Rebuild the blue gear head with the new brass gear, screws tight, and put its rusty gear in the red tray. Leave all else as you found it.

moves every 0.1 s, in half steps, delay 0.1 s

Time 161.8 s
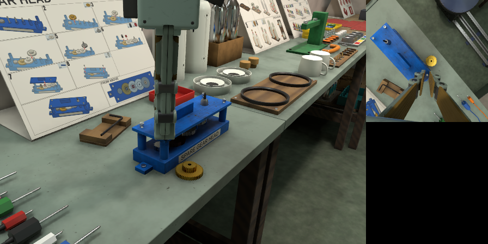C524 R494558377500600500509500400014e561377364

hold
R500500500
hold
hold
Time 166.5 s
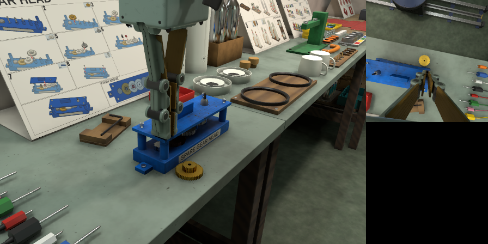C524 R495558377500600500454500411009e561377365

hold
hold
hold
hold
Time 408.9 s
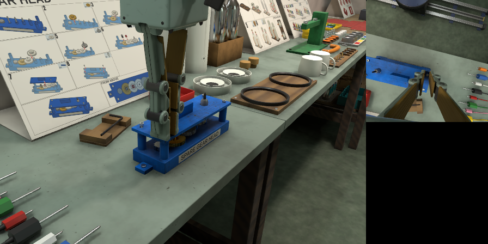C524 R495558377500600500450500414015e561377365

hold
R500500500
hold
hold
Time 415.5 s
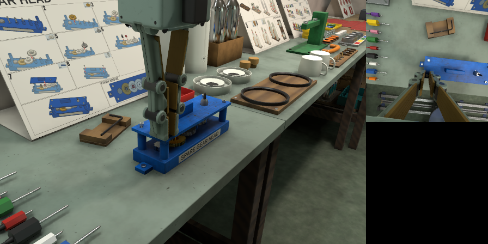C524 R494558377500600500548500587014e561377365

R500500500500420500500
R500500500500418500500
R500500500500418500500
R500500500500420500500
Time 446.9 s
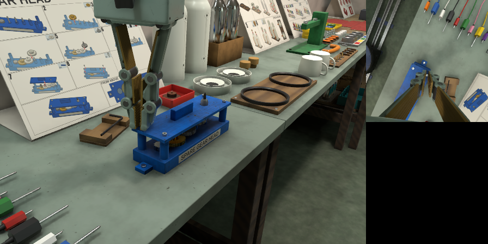C524 R484558385500600501411500545007e558383369

R498500501498580501500
R498500501499580498500
R498500501499580498500
R498500501500582500500
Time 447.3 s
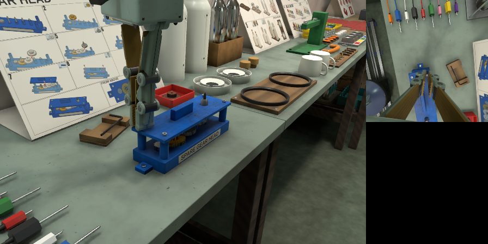C524 R484558385501600500453501588007e558384369

R500500500501582502500
R498500501501580502500
R498500501500580500500
R498500501500580500500
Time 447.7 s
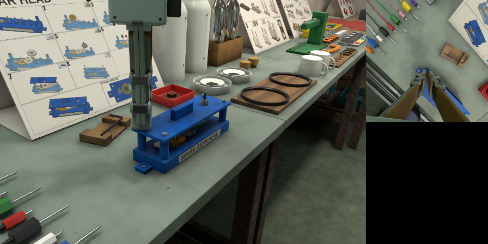C524 R484558385500600500513500599007e558383369

R498500501500580500500
R498500501500582500500
R498500501500582500500
R498500501500582500500
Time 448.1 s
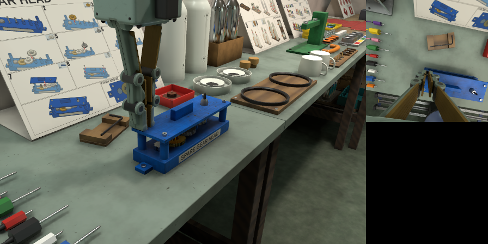C524 R484558385501600500568500573007e558384369

R498500501501580502500
R499500503501580502500
R499498503500580500500
R499498503498580501500
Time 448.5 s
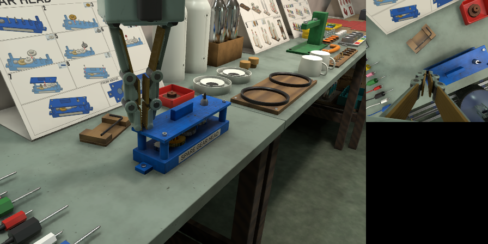C524 R484559385500600500598500521007e558383369

R498498501500580500500
R498498501500580500500
R498498501500580500500
R499498503501582502500
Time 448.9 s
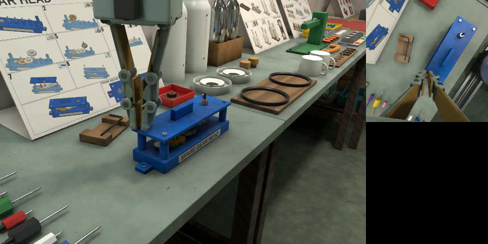C524 R484559385500600499592499461007e558384369

R501498502503580501500
R501498502500580500500
R500498500500580500500
R501498502500580500500
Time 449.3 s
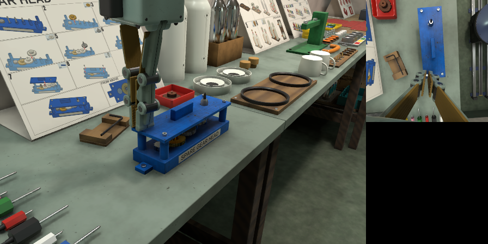C524 R484559385500600500553500415007e558383369

R500498500500582500507
R501498502500560500500
R500498500500526500500
hold
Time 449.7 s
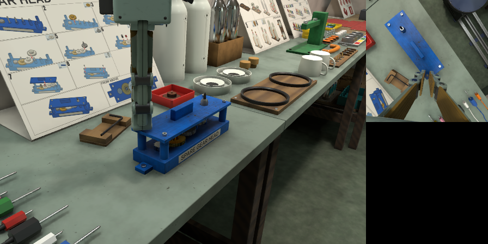C524 R484558385500600500513500401014e558383369

hold
hold
R500500500500466500500
R500500500500432500500
R500500500500418500500
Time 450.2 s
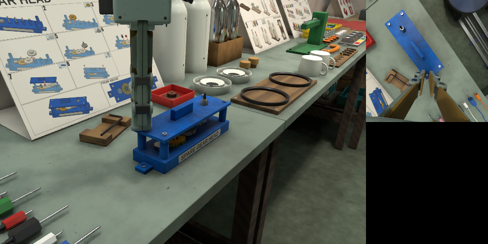C524 R484558385500600500530500405014e558383369

R500500500500418500500
R500500500500420500500
R500500500500420500500
R500500500500418500500
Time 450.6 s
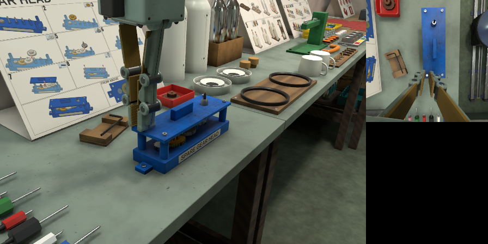C524 R484558385500600500580500440014e558383369

R500500500500420500500
R500500500500420500500
R500500500500418500500
R500500500500418500500
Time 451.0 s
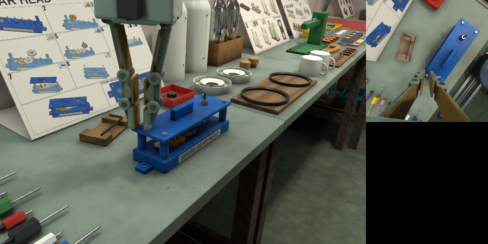C524 R484558385500600500600500496014e558383369

R500500500500420500500
R500500500500420500500
R500500500500420500500
R500500500500420500500
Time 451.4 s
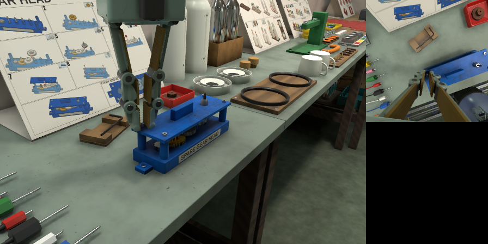C524 R484558385500600500584500555014e558383369

R500500500500420500500
R500500500500418500500
R498500501500418500500
R498500501500420500500
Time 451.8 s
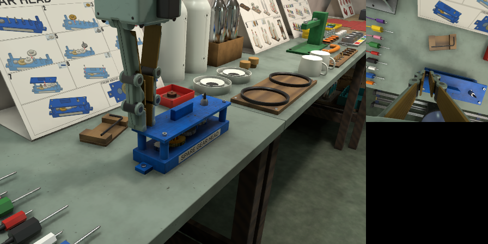C524 R484558385500600500537500593014e558383369

R500500500500420500500
R500500500500420500500
R500500500500420500500
R500500500500418500500
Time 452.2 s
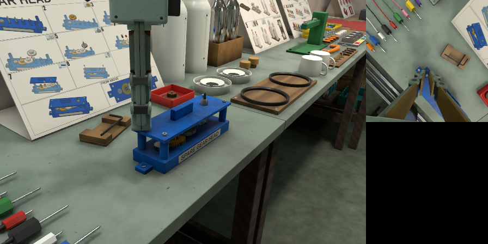C524 R484558385500600500477500597014e558383369

R500500500500418500500
R500500500500420500500
R500500500500420500500
R500500500500420500500
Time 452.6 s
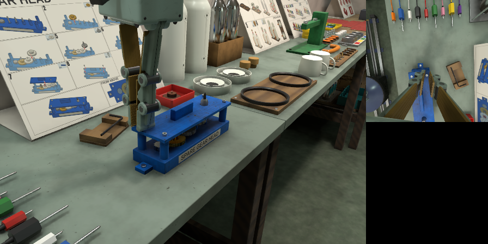C524 R484558385500600500425500566014e558383369

R500500500500420500500
R500500500500420500500
R500500500500420500500
R500500500500420500500
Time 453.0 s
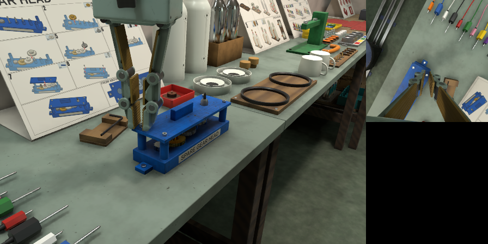C524 R484558385500600500401500511014e558383369

R500500500498418501500
R500500500498418501500
R501500502500420500500
R500500500500420500500
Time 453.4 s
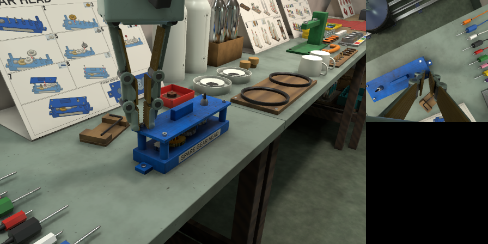C524 R484558385500600500413500451014e558383369

R500500500500420500500
R500500500500442500500
R500500500500474500500
hold
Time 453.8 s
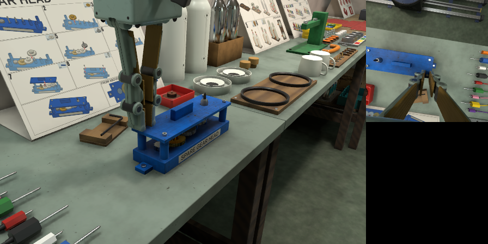C524 R484558385500600500446500416014e558383369

R500500500500500500493
hold
hold
hold
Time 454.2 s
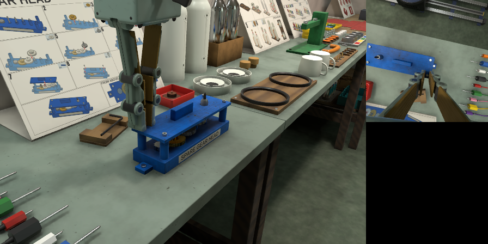C524 R484558385500600500447500415008e558383369

hold
hold
R500500500500534500497
R500500500500568500500
R500500500500582500500
